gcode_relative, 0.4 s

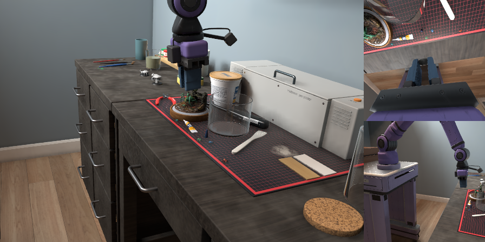R 850 -175 149, 12 0 -99, -1 -100 0, 17. Camera 482 -889 358, 41 84 -36, 90 -42 5

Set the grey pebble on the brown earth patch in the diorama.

G91 G1 X17.9 Y104.2 Z-2.4 A0.0 B-3.6 C-0.1 S11.3
